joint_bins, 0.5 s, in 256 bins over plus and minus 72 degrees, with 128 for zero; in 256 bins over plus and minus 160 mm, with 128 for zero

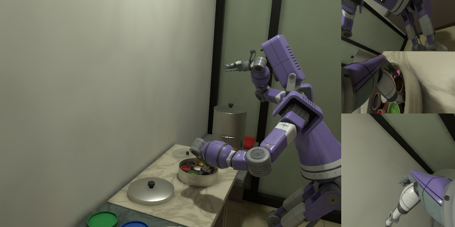R joints 103 53 -25 133 30 -115 138, 500 -290 548, 95 25 -17, 23 -97 -12, 96, tips 15 -12 123, 21 106 124, 4 106 125, -13 107 122. L joints 58 59 -39 92 104 -80 -111, 445 258 46, 28 -17 -94, 52 86 0, 36, tips 14 -11 125, 15 -81 125, 7 -44 71, -10 -40 64. Torso joints 428. Base. Camera 98 1574 744, 37 -89 -27, -92 -39 3

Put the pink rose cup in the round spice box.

128 128 128 128 128 128 128 255 128 128 128 128 128 128 128 128 128 128 128 128 131 127 129 153 122 135 160 96 128 128 128 128 128 128 128 128 129 128 128 129 128 128 128 128
